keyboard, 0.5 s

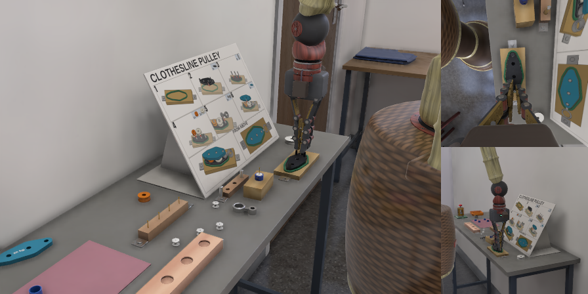R 202 431 1044, 0 100 -1, -87 1 49, 5. Camera 1264, 0 39 92, 100 0 0

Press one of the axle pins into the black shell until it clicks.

> d1 f7 s1 x5
